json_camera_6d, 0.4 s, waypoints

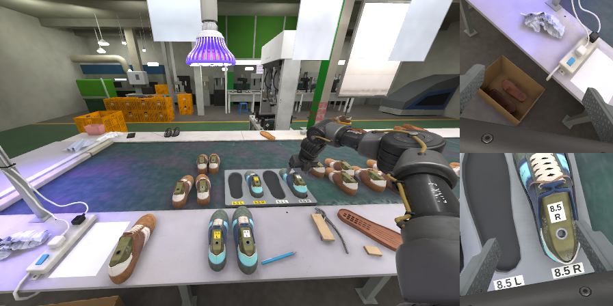R 347 97 808, 2 61 79, 100 -3 0, 84. L -621 254 176, -42 27 87, 82 -30 48, 110. Base. Head -24 26. Camera 578, 0 -90 -44
{"right": {"position": [0.347, 0.097, 0.808], "rotation": [-0.022, -0.788, 0.615, 1.000, -0.026, 0.001], "gripper": 0.084}, "left": {"position": [-0.621, 0.254, 0.176], "rotation": [-0.389, -0.916, 0.095, 0.822, -0.299, 0.485], "gripper": 0.110}, "base": [0.000, 0.000, 0.000], "head": [-0.417, 0.455]}

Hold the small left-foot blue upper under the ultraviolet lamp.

{"right": {"position": [0.219, 0.119, 0.733], "rotation": [-0.026, -0.782, 0.622, 1.000, -0.024, 0.012], "gripper": 0.084}, "left": {"position": [-0.621, 0.254, 0.176], "rotation": [-0.389, -0.916, 0.096, 0.822, -0.299, 0.485], "gripper": 0.110}, "base": [0.000, 0.000, 0.000], "head": [-0.417, 0.455]}
